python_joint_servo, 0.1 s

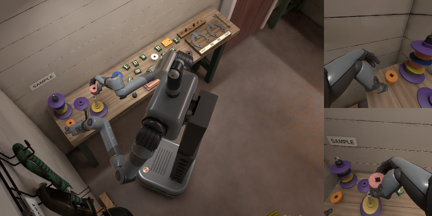R joints 20 27 -52 118 -12 -87 114, 540 -38 235, 37 40 -84, 74 -68 0, 48, tips 17 13 124, 26 77 124, 6 79 124, -14 43 57. L joints 9 33 -43 99 -18 -65 127, 586 185 110, 48 -32 -82, -55 -84 0, 68, tips 17 -4 124, 27 -89 125, 6 -89 125, -13 -40 67. Torso joints 836. Base. Camera -88 600 1685, 13 -42 -90, -93 -37 4
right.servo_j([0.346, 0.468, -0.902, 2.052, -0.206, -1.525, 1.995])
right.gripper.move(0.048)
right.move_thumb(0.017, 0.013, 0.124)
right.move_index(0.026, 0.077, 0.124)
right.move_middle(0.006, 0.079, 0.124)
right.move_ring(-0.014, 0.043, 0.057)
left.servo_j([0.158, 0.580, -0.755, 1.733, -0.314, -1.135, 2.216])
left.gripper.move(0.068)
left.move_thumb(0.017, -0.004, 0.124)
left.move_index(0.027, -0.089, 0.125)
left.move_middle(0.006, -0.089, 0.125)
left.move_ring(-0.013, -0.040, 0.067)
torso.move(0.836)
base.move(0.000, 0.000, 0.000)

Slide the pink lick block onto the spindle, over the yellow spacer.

right.servo_j([0.380, 0.402, -0.947, 2.013, -0.240, -1.551, 2.011])
right.gripper.move(0.033)
right.move_thumb(0.019, 0.035, 0.121)
right.move_index(0.025, 0.066, 0.123)
right.move_middle(0.006, 0.067, 0.122)
left.servo_j([0.158, 0.579, -0.756, 1.735, -0.315, -1.138, 2.216])
left.move_index(0.028, -0.089, 0.125)
left.move_ring(-0.013, -0.040, 0.066)
